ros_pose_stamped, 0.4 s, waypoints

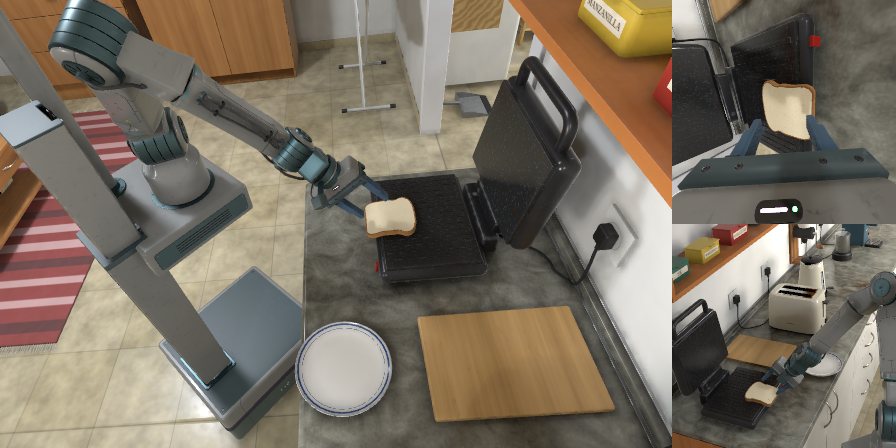R 281 -454 116, 46 -47 -75, -53 53 -66, 63. Camera -201 -891 783, 43 51 -74, 68 -72 -10
pose: {position: {x: 0.2805, y: -0.4536, z: 0.1155}, orientation: {x: -0.358, y: 0.865, z: -0.327, w: 0.131}}
gripper: {position: 0.0629}

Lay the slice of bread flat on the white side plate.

pose: {position: {x: 0.2633, y: -0.4367, z: 0.1033}, orientation: {x: -0.352, y: 0.842, z: -0.377, w: 0.155}}
gripper: {position: 0.0659}
